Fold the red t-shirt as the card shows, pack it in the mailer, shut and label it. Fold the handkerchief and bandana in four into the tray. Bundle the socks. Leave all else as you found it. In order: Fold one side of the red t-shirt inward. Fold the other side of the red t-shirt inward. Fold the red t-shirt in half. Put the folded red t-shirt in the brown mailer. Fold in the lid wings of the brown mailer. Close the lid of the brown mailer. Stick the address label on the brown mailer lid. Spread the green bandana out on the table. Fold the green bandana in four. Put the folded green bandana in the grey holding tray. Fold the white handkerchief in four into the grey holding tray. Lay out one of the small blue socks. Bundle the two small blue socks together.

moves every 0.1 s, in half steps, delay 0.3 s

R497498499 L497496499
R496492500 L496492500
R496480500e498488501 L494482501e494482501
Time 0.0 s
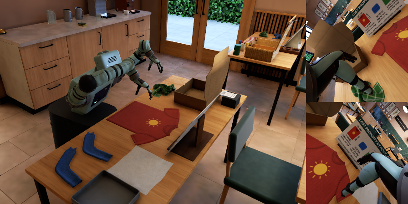C530 R490679581500600500590500457080t513490603i518589604m503590605e419637534 L508679679500600500410500543081t513510603i518411604m503410605e473676750

R493468500499500498500e493474504 L494468501499500498500e487464506
R491458501e491460508 L491458501e481448507
R494452501e492456510 L491452501e481440507
R496446500501500497500e490452511 L494444501501500497500e480430505
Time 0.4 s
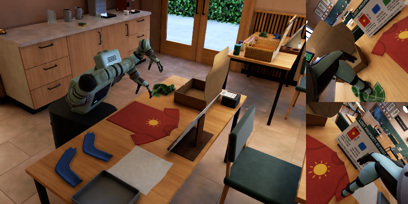C530 R489674581500600499590499457080t513490603i518589604m503590605e417633535 L508674679500600499409501543081t513510603i518411604m503410605e471672750

R497448499e490450511 L496446500e477428505
R499450498500500500500e491452512 L497450499e475430506
R499458498e493458511 L497458499e480436505
R499462498e494460509 L497460499e482440504
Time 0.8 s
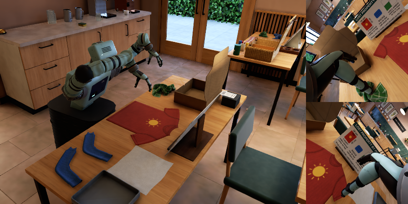C530 R489663582501600499590499457080t513490603i518589604m503590605e414622538 L507664680501600500410501543081t513510603i518411604m503410605e466657752

R497462499e494460509 L499460498e480436505
R496460498e492458510 L496460498e479434504
R496458498e492458510 L494458499e479434504
R497460499e494460509 L497458499e478434502
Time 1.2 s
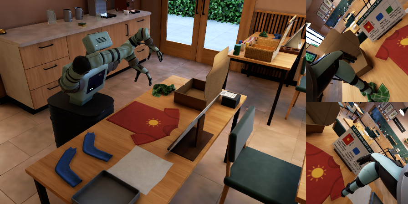C530 R489654582501600499590499457080t513490603i518589604m503590605e412612540 L508655680501600500410501543081t513510603i518411604m503410605e462643753

R499460498e495462510 L497458499e479432501
R499460498e495462508 L497460499e478432499
R499460498e495460510 L499460498e478428499
R499460498e495460510 L499458498500500500500e476424496
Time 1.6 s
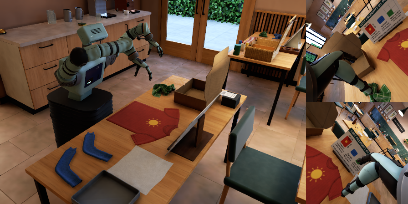C530 R489644581501600499590499457080t513490603i518589604m503590605e410602543 L507645680501600500410501543081t513510603i518411604m503410605e457628753

R496464498e496464509 L497460499e476426496
R498464497e495464508 L497462499e478428495
R499462498e496462509 L499460498500500500500e476424491
R499462498501500502500e497462511 L499460498e476422489
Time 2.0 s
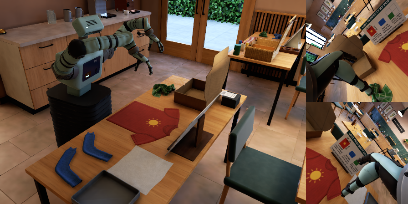C530 R489637581501600499590499457080t513490603i518589604m503590605e408593545 L508638679501600500410501543081t513510603i518411604m503410605e452612753

R501466497e498466508 L497466499e476424489
R499476498e499470506 L499476498500500500500e478430488
R499488498e501484502 L499486498e485452488
R499496498e503498501 L499494498e493480493
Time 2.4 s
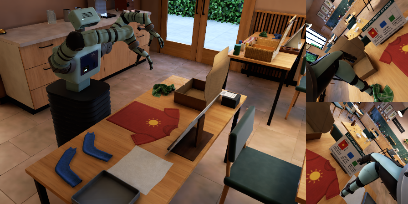C530 R490630581500600500590500457080t513490603i518589604m503590605e407584547 L508630679501600500410500543081t513510603i518411604m503410605e446596751

L499496498500500500500
hold
L496494500
R494494499
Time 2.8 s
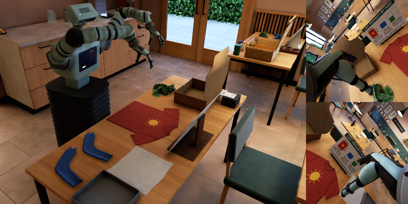C530 R490629581500600500590500457080t513490603i518589604m503590605e408582547 L508629679500600500410500543081t513510603i518411604m503410605e444589750

B501503498
B502514490
B505529479
B508541469
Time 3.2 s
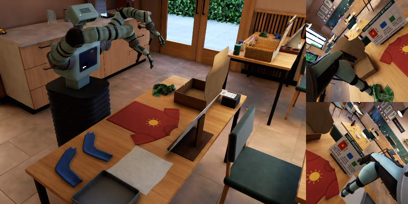C530 R490629581500600500590500457080t513490603i518589604m503590605e407582548 L509629679500600500410500543081t513510603i518411604m503410605e445590750

B510549464
B510550464
B509545467
B507534475
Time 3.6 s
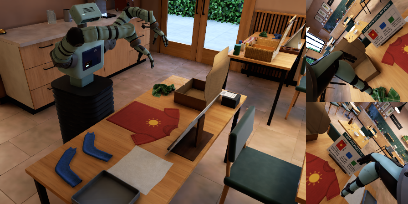C530 R494629585500600500586500449080t513490603i518589604m503590605e409582559 L521629681500600500414500551081t513510603i518411604m503410605e464590757

B504519486
hold
hold
hold
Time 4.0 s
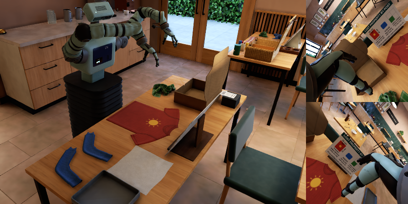C530 R500629589499600499582500443080t513490603i518589604m503590605e410582568 L534630683500600500418500557081t513510603i518411604m503410605e481589762

hold
R506498510
hold
hold
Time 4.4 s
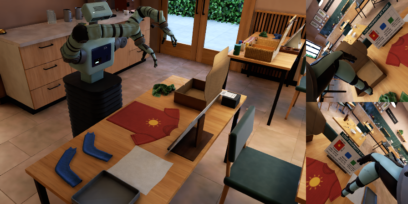C530 R497628587500600500582500443080t513490603i518589604m503590605e411582568 L532628681500600500418500557081t513510603i518411604m503410605e481590762

hold
hold
hold
R500498503501500499500
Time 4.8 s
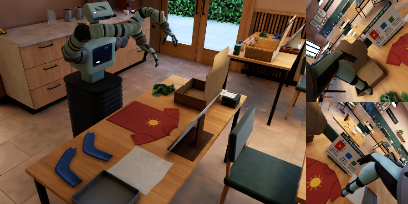C530 R498629588500600500582500443080t513490603i518589604m503590605e411582568 L533629682500600500418500557081t513510603i518411604m503410605e481589762

R503504513509502498500
R507512526521504497500e506512495
R511520543537506494500e512520492
R516524563554510492500e515530487
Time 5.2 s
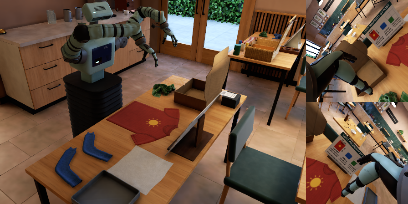C530 R499629589501600503582501442080t513490603i518589604m503590605e411583568 L533629682500600500418500557081t513510603i518411604m503410605e481590762

R522522579573516492500e518538484
R525514592593524493500e521546481
R529498600609532497500e521556479
R535478594624542505500e519566476
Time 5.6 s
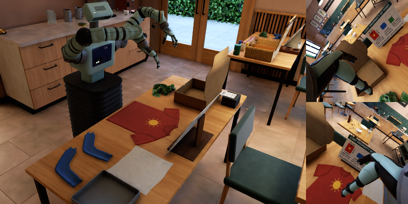C530 R503635604507591541577521440080t513490603i518589604m503590605e415589566 L532629682500600500418500557081t513510603i518411604m503410605e481589762

R539456575639552516500e517576474
R548438543653558525500e514584474
R557432498665564536500e514592477
R563440447673568548500e507596478
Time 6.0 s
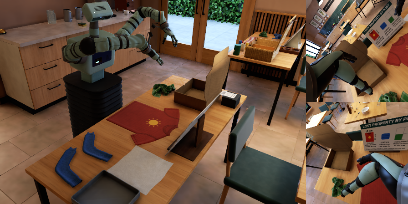C530 R513629626529525592558573462080t513490603i518589604m503590605e419601562 L533629682500600500418500557081t513510603i518411604m503410605e481589762

R564466398681568554500
R557510359685568558500
R544560336686568560500
R523610330682570558500e486602493
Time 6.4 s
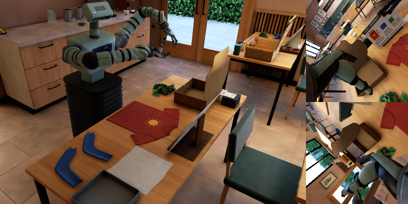C530 R530615610581446522530570565080t513490603i518589604m503590605e421621557 L533629682500600500418500557081t513510603i518411604m503410605e481590762

R497652343674570555500e479596497
R470676369664572550500e476592503
R447686400651576548500e477586507
R435680429630576545500e482578513
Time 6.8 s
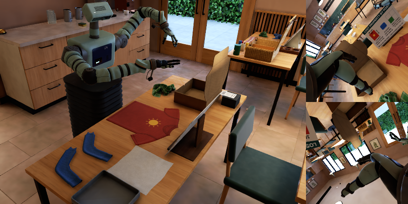C530 R535639576583507445556486582080t513490603i518589604m503590605e417642555 L533629682500600500418500557081t513510603i518411604m503410605e481590763

R433660458606570542500
R433634479585562539500
R437612495568552538500
R443590505553542533500
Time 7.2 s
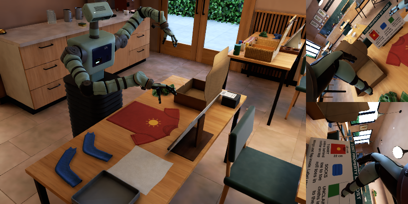C530 R521681560536584459593463506080t513490603i518589604m503590605e412659557 L532629682500600500418500557081t513510603i518411604m503410605e481590762

R454566508539532527500e499530520
R467542508527522519500e500524516
R478520506515512511500
R490506504
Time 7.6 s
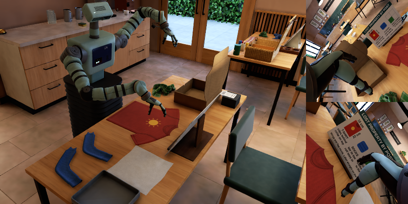C530 R508703561505600493593493464080t513490603i518589604m503590605e411667561 L533629682500600500418500557081t513510603i518411604m503410605e481590762

R497498500501502501500
hold
hold
hold
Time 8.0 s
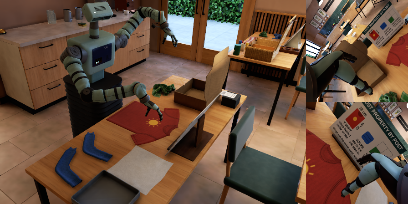C530 R506706562500600500591500458080t513490603i518589604m503590605e411669562 L533629682500600500418500557081t513510603i518411604m503410605e481590762

hold
R497494500
R496494501
hold
R497496500
hold
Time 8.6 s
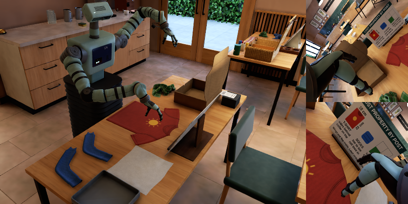C530 R506705562500600500591500458080t513490603i518589604m503590605e411669562 L533629682500600500418500557081t513510603i518411604m503410605e481590762

hold
L499498501
L507498507497498500500
L520498517492496499500
L535500528487492498500
L550510539485490498500
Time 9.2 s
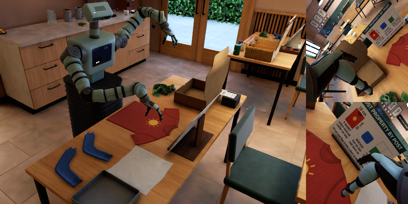C530 R505705562500600500591500458080t513490603i518589604m503590605e411669562 L533629682500600499417501556081t513510603i518411604m503410605e481591763

L563522541482490500500
L568540538479488503500e530586522
L570564528480488504500e539610514
L568588507481492506500e547622493
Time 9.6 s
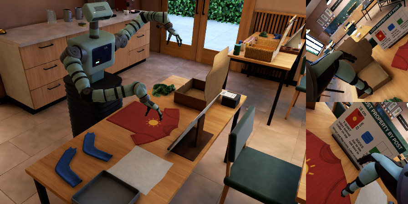C530 R505705562500600500591500458080t513490603i518589604m503590605e411669562 L545632689501599487414507551081t513510603i518411604m503410605e486604769

L560610477484496509500e551632471
L548626442488500511500e553634448
L531636408494504511500e553632418
L509640374502508509500e548622394
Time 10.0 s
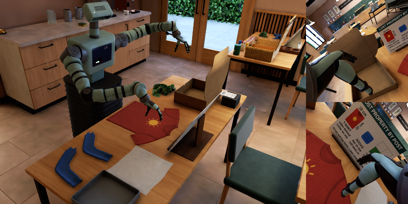C530 R506705562500600500591500458080t513490603i518589604m503590605e411669562 L561651691495596472411508544081t513510603i518411604m503410605e496631768

L485636347510512505500e542604375
L464624335517516501500e531586363
L445604329520520496500e520566357
L431578334521522487500e507546360
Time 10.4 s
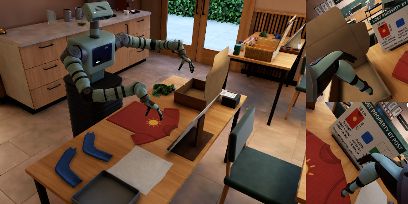C530 R506705562500600500591500458080t513490603i518589604m503590605e411669562 L564683665485595474413500549081t513510603i518411604m503410605e506657746

L424554351519520483500
R496496501 L427532372515520481500
L436520397513518481500
L448510426510512484500
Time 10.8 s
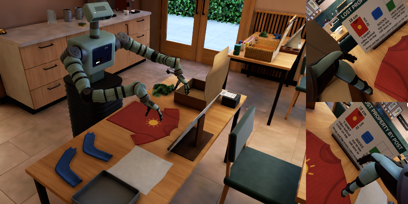C530 R506705562500600500591500458080t513490603i518589604m503590605e411669562 L549703626490599493423496564081t513510603i518411604m503410605e509668716

L466502455505508490500
L483498481502504496500
hold
L499496501
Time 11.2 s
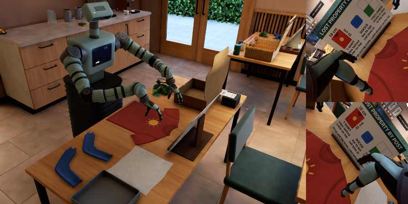C530 R505705562500600500591500458080t513490603i518589604m503590605e410669562 L540706612499600500428499570081t513510603i518411604m503410605e506669701

hold
hold
hold
hold
L497494503
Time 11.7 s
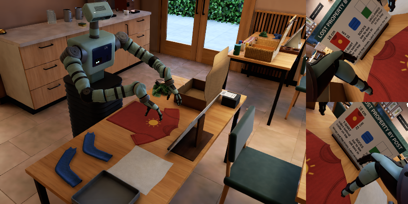C530 R505705562500600500591500458080t513490603i518589604m503590605e410669562 L540706611500600500428500570081t513510603i518411604m503410605e506669700

hold
L497494503
hold
hold
R501502499500502500500t500502501i500498501m500497500 L501504499500498500500t500498501i500502501m500503500
